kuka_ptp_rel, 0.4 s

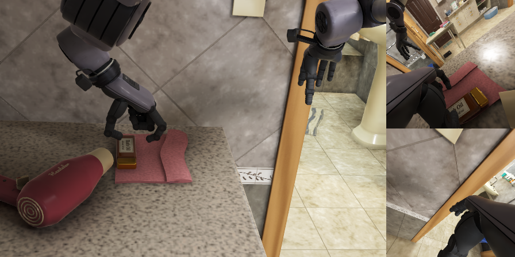R joints 38 -20 33 148 39 -153, 620 57 106, 0 0 -100, 100 0 0, 96, tips 15 -12 123, 26 105 124, 5 106 125, -16 106 122, -40 102 103. L joints 10 28 61 67 -78 -98, 393 409 36, -1 0 -100, -25 97 0, 29, tips 15 -16 109, 24 -77 110, 5 -43 74, -11 -40 66, -27 -38 59. Torso joints 705. Camera -462 206 506, 89 9 -44, 14 -99 8

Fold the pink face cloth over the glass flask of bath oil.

R: PTP_REL {A1 0.09, A2 0.00, A3 -0.13, A4 -0.02, A5 -0.04, A6 0.06}
L: PTP_REL {A1 -0.89, A2 -1.70, A3 1.60, A4 2.02, A5 0.33, A6 0.27}
L: GRIP(22.7)
L: SET_thumb({thumb_x -0.1, thumb_y -4.3, thumb_z 0.0})
L: SET_index({index_x -0.6, index_y 4.5, index_z 0.1})
